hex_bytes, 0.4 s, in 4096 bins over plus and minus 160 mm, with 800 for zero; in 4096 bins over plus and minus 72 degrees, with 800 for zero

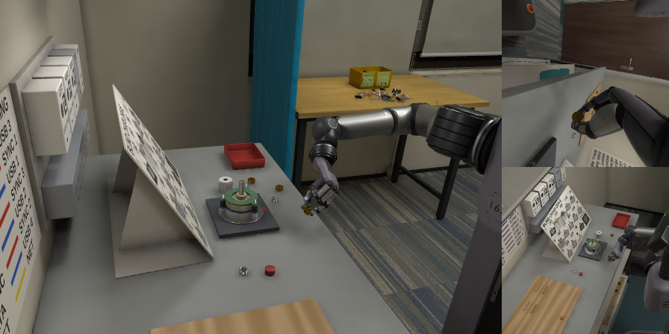R 151 490 812, -59 71 -38, 54 0 -84, 6, tips 13 26 105, 14 51 106, 5 38 53, -8 36 47. Base. Camera 546, 2 43 90, 100 -4 0

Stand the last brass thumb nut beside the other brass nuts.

78F7EA6FB80388299DFFF800800800800800800800800800800800800800800800
